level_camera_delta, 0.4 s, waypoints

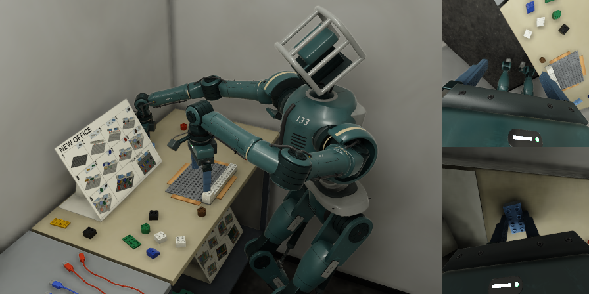R -316 1084 1774, 0 100 2, 12 -2 99, 31. L -52 806 1146, 0 100 0, -32 0 95, 110. Base. Camera 1103, 0 52 85, 100 -1 0

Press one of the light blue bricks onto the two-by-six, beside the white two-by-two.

R508476504500504500469
